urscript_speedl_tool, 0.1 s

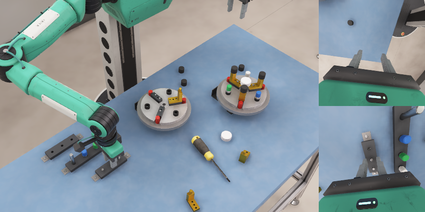R -169 1080 715, -1 100 0, -66 0 76, 26. L 310 917 1331, 0 100 0, -66 0 75, 56. Base. Camera 1116, 0 75 66, 100 0 0

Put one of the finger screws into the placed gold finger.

speedl(in_tool([0.003, 0.002, 0.027, 0.00, 0.00, 0.00]), a=5) # right
rq_move(194) # right
speedl(in_tool([0.000, 0.000, 0.000, 0.00, 0.00, 0.00]), a=5) # left
rq_move(126) # left
set_base([0.000, 0.000, 0.00])
